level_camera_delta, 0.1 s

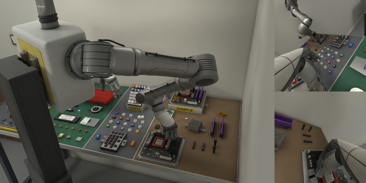R 101 844 971, 2 100 -2, 50 -3 -87, 1, tips 18 37 121, 19 61 123, 7 47 77, -11 43 68. L -215 747 1274, 1 100 0, -76 0 65, 104, tips 9 10 133, 25 -112 135, 7 -113 135, -11 -113 131. Base. Camera 880, -4 51 86, 100 7 0

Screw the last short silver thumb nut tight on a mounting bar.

R499500502500562501499t501513496i502486493m500500497r500500498 L500500500500500500500 B500500500
